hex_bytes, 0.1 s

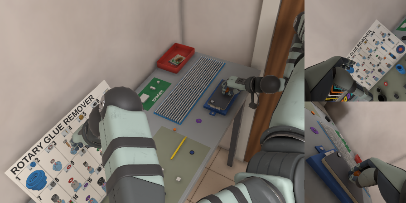R 227 842 846, -27 90 34, -76 -42 49, 0, tips 15 37 103, 21 47 106, 5 46 105, -8 34 50. L -197 549 388, 0 100 0, 84 0 -54, 81, tips 13 10 103, 18 -89 104, 3 -89 105, -11 -90 102. Base. Camera 879, -8 71 70, 99 11 0

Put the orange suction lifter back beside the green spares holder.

7FE8267D6800800800FFF8008008008008008008008008008008008008087F9801800800800000800800800800800800800800800800800800800800800
